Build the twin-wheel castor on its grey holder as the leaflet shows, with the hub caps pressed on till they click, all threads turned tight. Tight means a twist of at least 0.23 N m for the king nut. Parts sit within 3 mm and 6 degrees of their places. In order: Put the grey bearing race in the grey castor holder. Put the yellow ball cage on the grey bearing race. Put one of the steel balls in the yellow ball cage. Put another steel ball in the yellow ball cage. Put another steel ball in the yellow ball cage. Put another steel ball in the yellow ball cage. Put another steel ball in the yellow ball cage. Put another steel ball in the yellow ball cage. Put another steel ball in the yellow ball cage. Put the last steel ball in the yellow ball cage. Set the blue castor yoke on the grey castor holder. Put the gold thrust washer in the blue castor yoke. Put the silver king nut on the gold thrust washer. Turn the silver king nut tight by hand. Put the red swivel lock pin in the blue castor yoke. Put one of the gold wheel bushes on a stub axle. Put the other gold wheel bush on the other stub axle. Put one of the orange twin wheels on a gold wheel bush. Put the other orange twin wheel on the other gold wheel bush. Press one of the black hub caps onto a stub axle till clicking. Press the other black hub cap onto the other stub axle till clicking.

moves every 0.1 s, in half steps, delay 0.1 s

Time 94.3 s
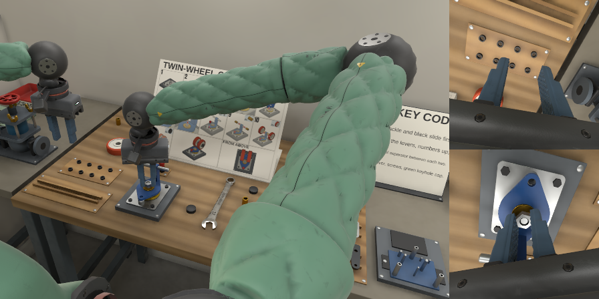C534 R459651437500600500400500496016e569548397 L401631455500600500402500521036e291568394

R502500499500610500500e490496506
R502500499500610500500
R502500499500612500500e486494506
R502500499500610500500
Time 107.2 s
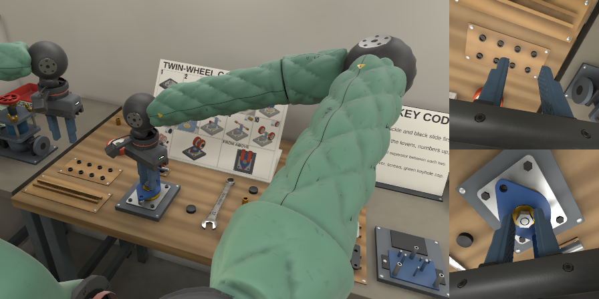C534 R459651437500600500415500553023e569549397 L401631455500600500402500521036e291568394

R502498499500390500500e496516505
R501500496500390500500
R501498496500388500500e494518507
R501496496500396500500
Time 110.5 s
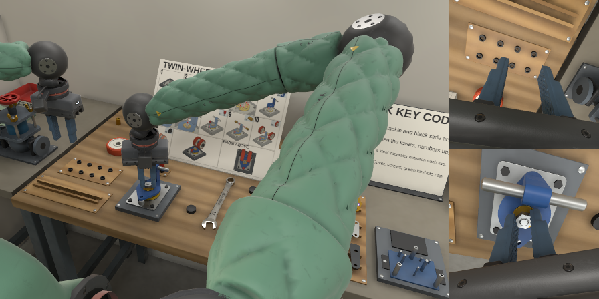C534 R459652437500600500600500505016e565541397 L401631455500600500402500521036e291568394

R503498497500612500500
R503496497500612500500e484490506
R503496497500612500500
R503496497500610500500e479488507
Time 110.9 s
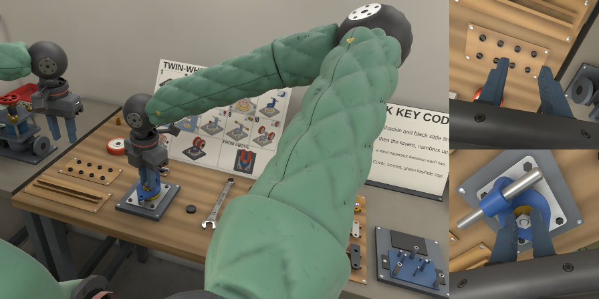C534 R459652437500600500573500432016e563537396 L401631455500600500402500521036e291568394

R503496497500604500500
R503496497500568500500
hold
R503496497500504500500
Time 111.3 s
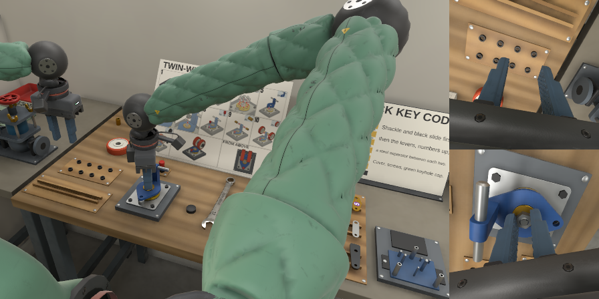C534 R459652437500600500514500401016e561533396 L401631455500600500402500521036e291567394

hold
R503496497500498500510
R503496497500498500507
hold
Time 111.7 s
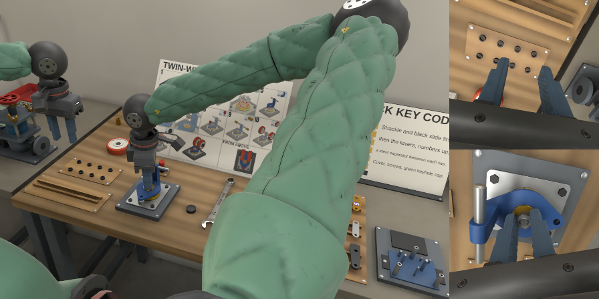C534 R459652437500600500511500401016e561533396 L401631455500600500402500521036e291567394

hold
R501498498500492500500
R501498498500456500500e498518508
R501498498500414500500
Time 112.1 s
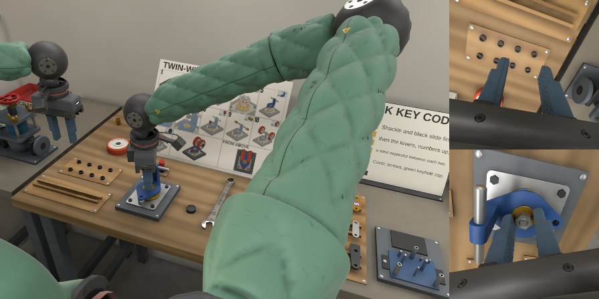C534 R459652437500600500514500401023e561533396 L402631455500600500402500521036e291567394

R501498498500392500500
R502498499500390500500e506532508
R503498497500390500500
R501496498500390500500e507526506
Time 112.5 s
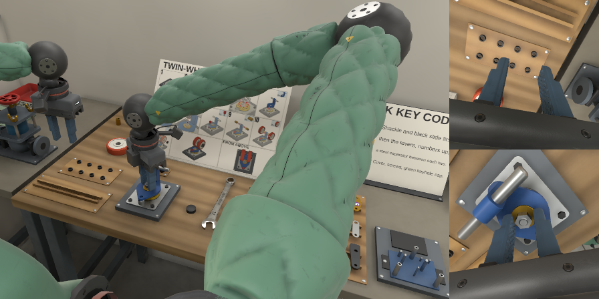C534 R459652437500600500567500426023e563537396 L401631455500600500402500521036e291568394

R501498498500388500500
R501498498500390500500e502524507
R501498496500390500500
R501496496500388500500
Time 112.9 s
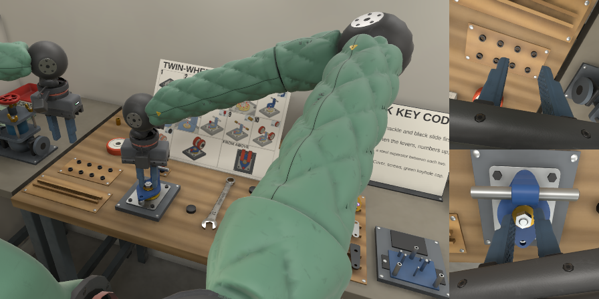C534 R459652437500600500600500506023e565541397 L401631455500600500402500521036e291568394

R503498497500388500500e505528505
R502498499500390500500
R501498498500390500500e500522506
R501498498500388500500
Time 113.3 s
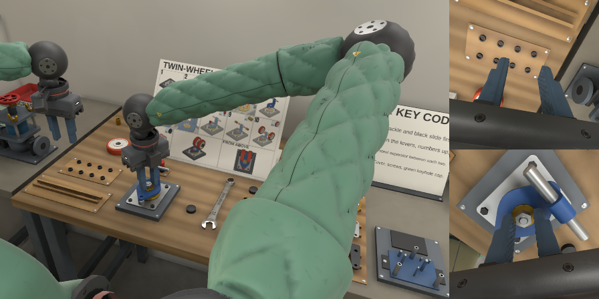C534 R459652437500600500572499569023e567544397 L401631455500600500402500521036e291568394

R501496498500388500500e503522505
R502496499500388500500
R502496499500390500500e501520504
R503498497498388499500
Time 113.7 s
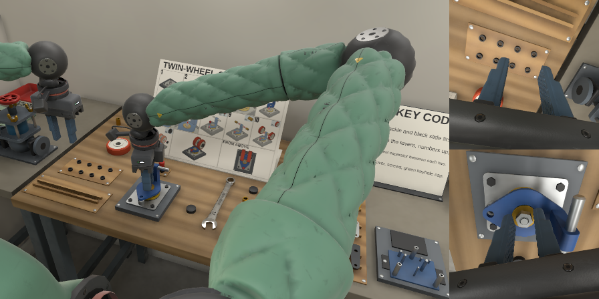C534 R459652437500600501490499599023e568547397 L401631455500600500402500521036e291567394

R501498496498388499500e496520507
R501498498500388500500
R501496498500390500500e498518506
R502498499500390500500
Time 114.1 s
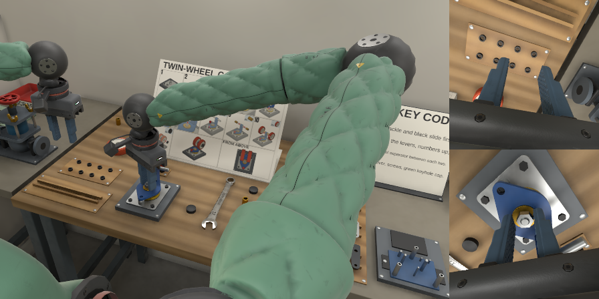C534 R459652437500600500421500561023e569549397 L401631455500600500402500521036e291568394

R502498499500390500500e501520504
R503498497500388500500e499516504
R501496496500388500500
R501496498500396500500e494516507
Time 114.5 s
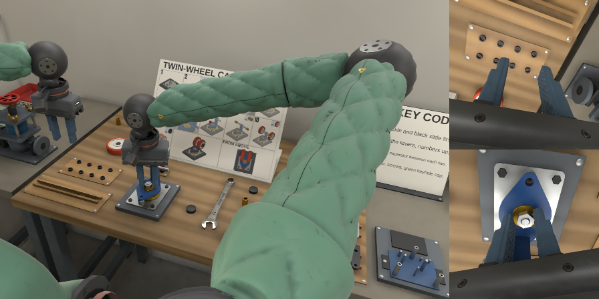C534 R459652437500600500400500496023e570551397 L401631455500600500402500521036e291568394

R501498498500436500500
R501498498500474500500
hold
R502496499500500500486
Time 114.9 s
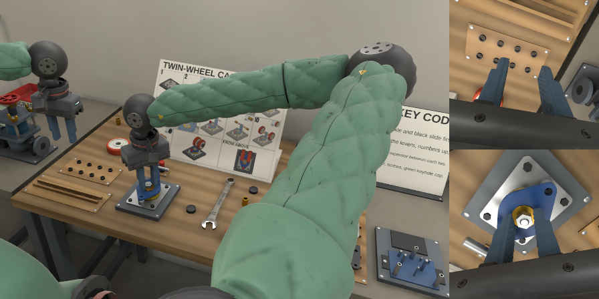C534 R459652437500600500420500440023e570552397 L401631455500600500402500521036e291568394

hold
hold
hold
R502498499500508500500
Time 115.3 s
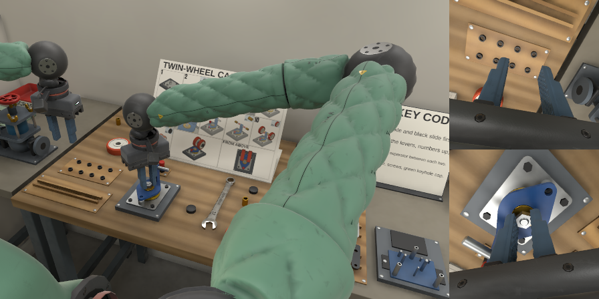C534 R459652437500600500420500440016e570552397 L401631455500600500402500521036e291568394

R502498499500546500493
R502498499500586500500e495502505
R502498499500608500500
R502498499500610500500e490496506
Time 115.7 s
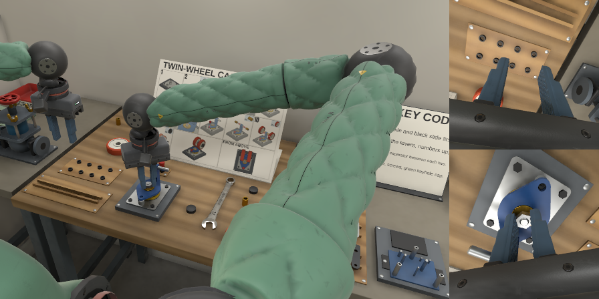C534 R459652437500600500405500467016e570552397 L401631455500600500402500521036e291568394

R502498499500612500500
R502498499500614500500
R502498499500614500500e490498506
R502498499500612500500
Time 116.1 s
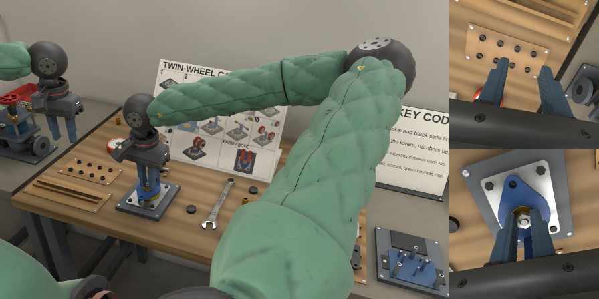C534 R458652437500600500411500545016e570550397 L401631455500600500402500521036e291567394

R505498497501614498500
R505498497501614498500e488496505
R505498497501612498500
R505498497501612498500e486492506
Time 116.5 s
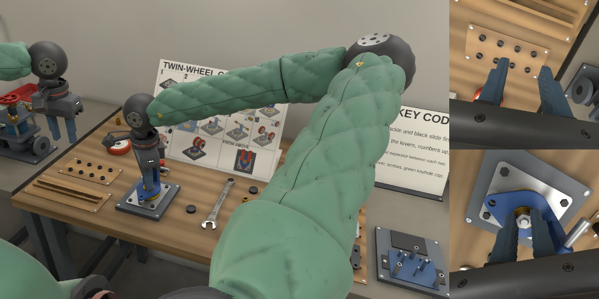C534 R458652437500600500471500596016e569548397 L401631455500600500402500521036e291568394

R505498497500612500500
R505498497500612500500
R505498497501610498500e486494506
R503498497501612498500
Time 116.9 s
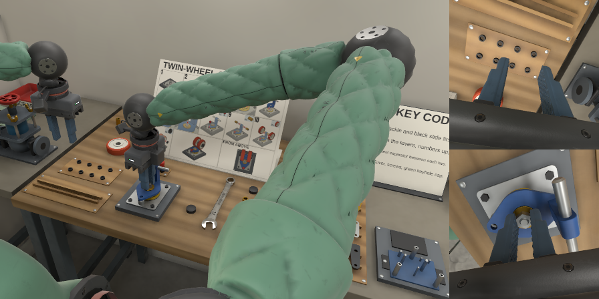C534 R458652437499600500549500587016e568546397 L401631455500600500402500521036e291568394

R503498497501612498500e483490508
R504498495500612500500
R504498495500610500500e484490506
R504498495498614499500
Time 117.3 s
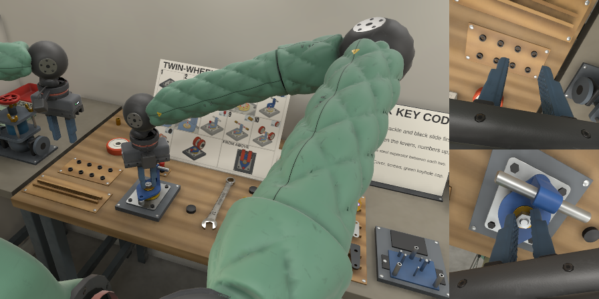C534 R458652437500600500596500526016e566542397 L401631455500600500402500521036e291567394

R504498495498614499500
R504498495500612500500e481492507
R504498495500610500500
R503498497500614500500
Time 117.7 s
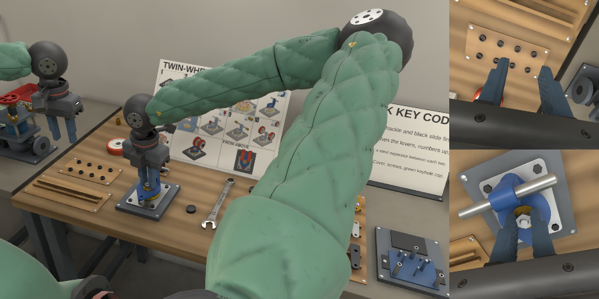C534 R459652437500600500586500448016e564538396 L401631455500600500402500521036e291568394

R503498497498614499500e479488507
R503498497498606499500
R501498496500566500500
hold
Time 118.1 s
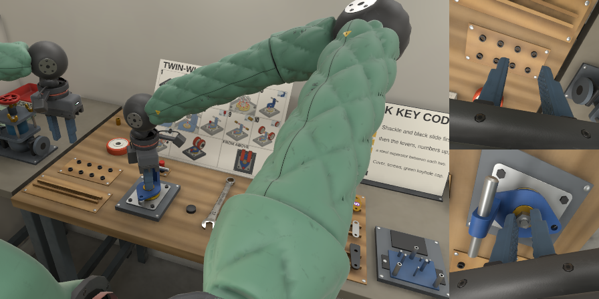C534 R459652437500600500522500403016e561534396 L401631455500600500402500521036e291568394

hold
hold
R503498497500500500510
R503498497500500500507
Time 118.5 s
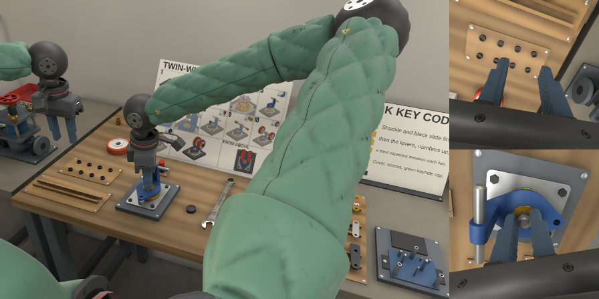C534 R459652437500600500512500401016e561533396 L401631455500600500402500521036e291568394

hold
hold
R501496498500476500500
R501496498500432500500
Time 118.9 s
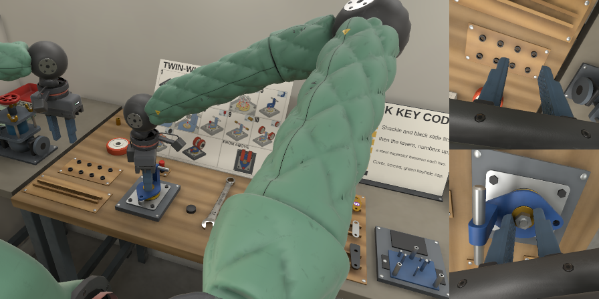C534 R459652437500600500513500401023e561533396 L401631455500600500402500521036e291568394

R501498498500402500500e506530508
R502498499500392500500
R503498497500388500500e504528507
R501498496500386500500
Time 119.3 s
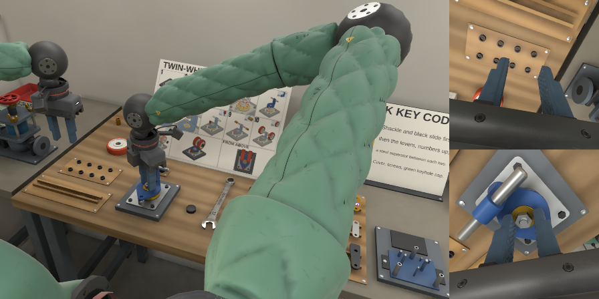C534 R459652437500600500566500425023e563537396 L401631455500600500402500521036e291568394

R501498498500388500500
R501498498500390500500e504528507
R501498498499392502500
R501496496500390500500e505526505
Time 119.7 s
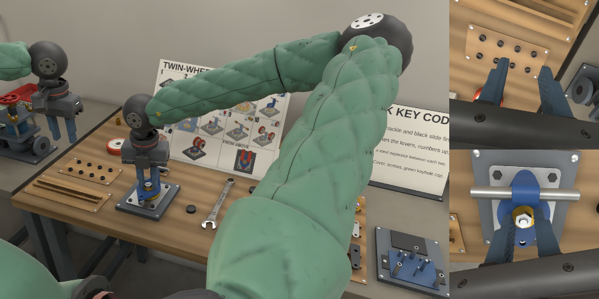C534 R459652437500600500600500506023e565541397 L401631455500600500402500521036e291568394

R503498497500386500500e503524505
R502496499500388500500
R502498499499390502500e503524505
R501498498499390502500
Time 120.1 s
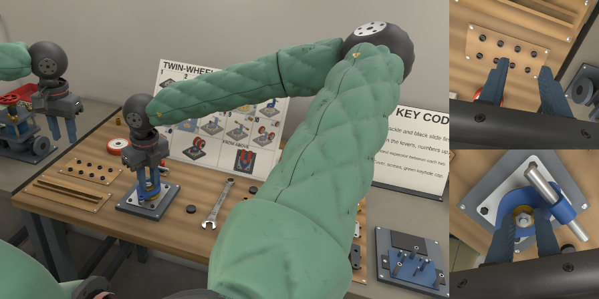C534 R459652437501600500565500576023e567544397 L401631455500600500402500521036e291568394

R501498498500388500500e500522506
R501498498502388501500
R501498496500388500500e503520505
R503498497500390500500
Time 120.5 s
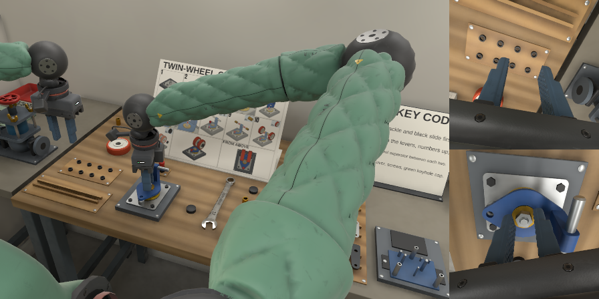C534 R459652437500600500490500599023e568547397 L401631455500600500402500521036e291568394

R502496499500388500500e498518506
R501498498500388500500
R501496498500388500500e498520506
R502498499500390500500
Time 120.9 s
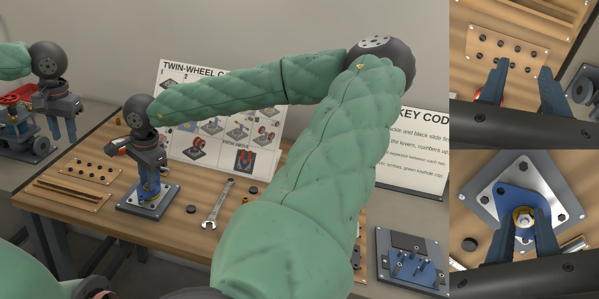C534 R459652437500600500427500568023e569549397 L401631455500600500402500521036e291567394

R503498497500388500500e496516505
R501498496500388500500
R501496498500388500500e496514505
R501498498500388500500
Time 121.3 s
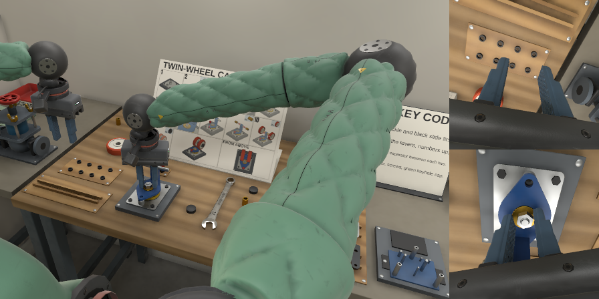C534 R459652437500600500400500496023e570551397 L401631455500600500402500521036e291568394

R501496498500412500500
R501498496500454500500
R502498499
hold
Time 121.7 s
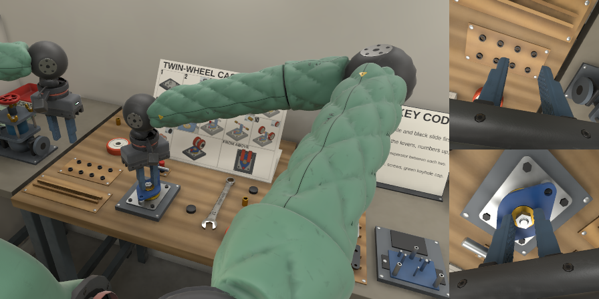C534 R459652437500600500420500440023e571553397 L401631455500600500402500521036e291568394

R502496499500500500486
R501498496
hold
hold
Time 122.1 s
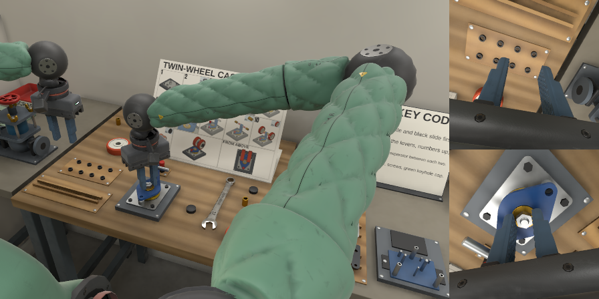C534 R459652437500600500420500440017e571553397 L401631455500600500402500521036e291568394

hold
hold
R502498499500524500493e495502505
R502498499500568500500
R502498499500600500500e490498506
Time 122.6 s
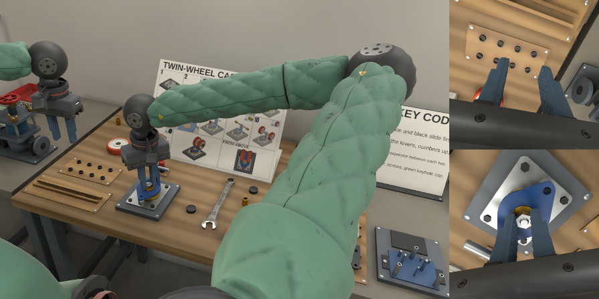C534 R459652437500600500414500449016e570553397 L401631455500600500402500521036e291568394

R502498499500612500500
R502498499500612500500e490498506
R502498499500610500500
R502498499500610500500e490498506
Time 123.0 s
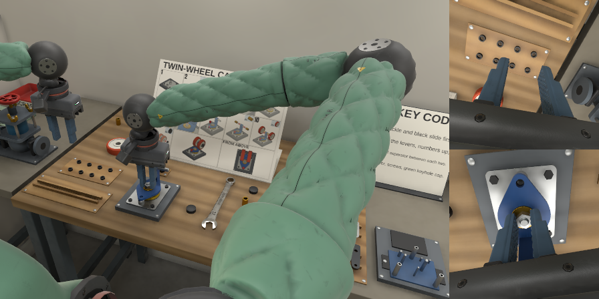C534 R458652437500600500404500527016e570551397 L401631455500600500402500521036e291568394

R503498497500610500500
R503498497500614500500e493496504
R505498497500610500500
R505498497500612500500
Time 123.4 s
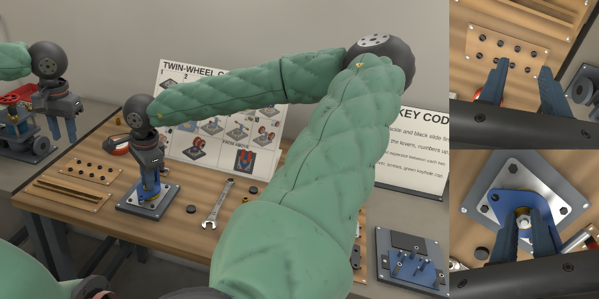C534 R458652437500600500443500583016e569549397 L401631455500600500402500521036e291568394

R505498497501612498500e490496506
R505498497501610498500
R503498497500610500500e486492506
R503498497500612500500
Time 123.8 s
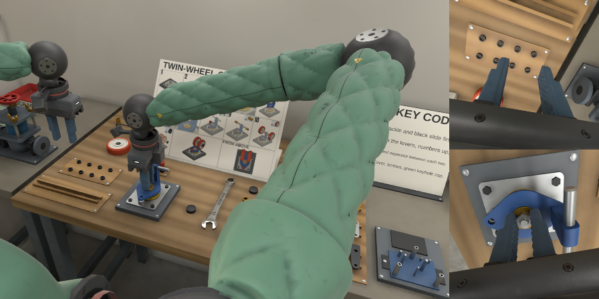C534 R458652437500600500531500595016e568547397 L401631455500600500402500521036e291567394

R504498495501610498500
R504498495501610498500e486494506
R504498495500610500500
R504498495500612500500e488492505
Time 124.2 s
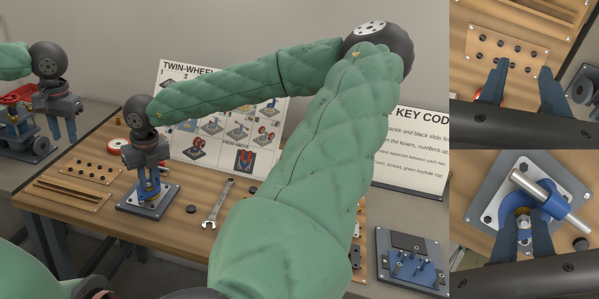C534 R458652437500600501585500553016e567544397 L401631455500600500402500521036e291567394

R504498495498612499500
R504498495498612499500e486492506
R504498495500612500500
R503498497500596500500e484492506
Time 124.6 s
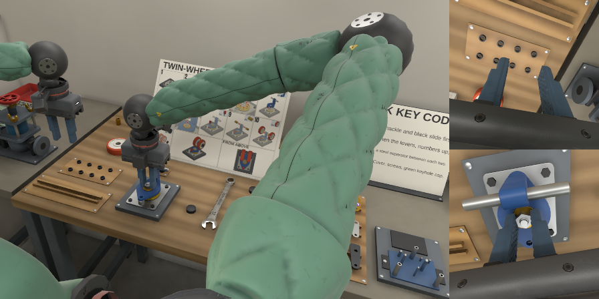C534 R459652437500600500594500467018e565541397 L401631455500600500402500521036e291567394

R502498499500464500500
hold
hold
hold
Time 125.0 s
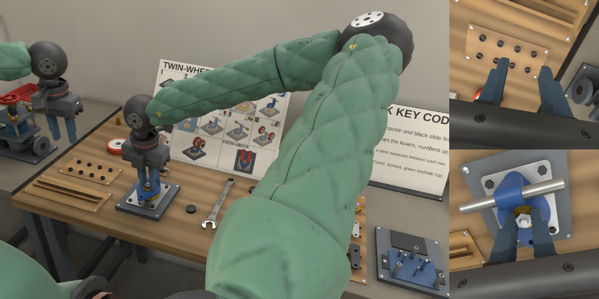C534 R459652437500600500596501472017e565540396 L401631455500600500402500521036e291568394

hold
R502498499500502500507
hold
hold
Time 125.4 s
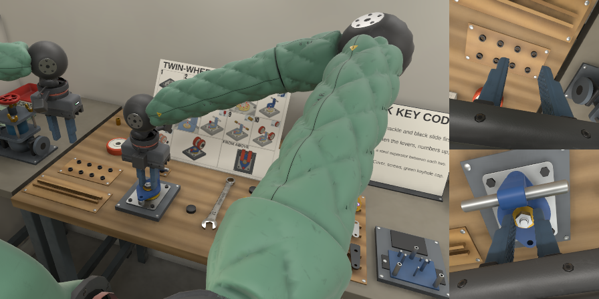C534 R459652437499600500596501473024e565541397 L401631455500600500402500521036e291568394

R501496496
R501484496
R501458498
R505428497500492500500 L511500499500500500491
